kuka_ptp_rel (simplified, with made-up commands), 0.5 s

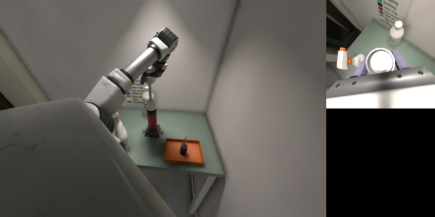R joints -96 111 66 84 109 109 -72, 556 516 1273, -1 59 -81, 100 1 -1, 62. Torso joints 670. Base. Head 46 35. Camera 231 63 1479, 57 59 -57, 72 -69 0

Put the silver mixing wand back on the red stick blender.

PTP_REL {A1 -0.03, A2 0.01, A3 0.06, A4 -0.04, A5 -0.02, A6 -0.07, A7 0.04}
GRIP(51.9)
